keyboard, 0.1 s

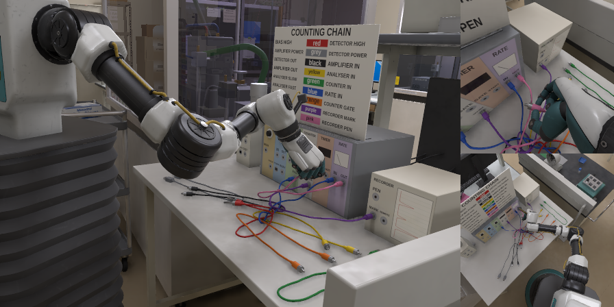R 217 337 1005, 5 86 50, 79 28 -55, 3, tips 19 33 107, 18 56 109, 6 45 62, -10 43 56, -22 42 51. Base. Camera 1266, 1 27 96, 100 -3 0

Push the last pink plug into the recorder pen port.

> d19 f1 s16 i1 e4 x3
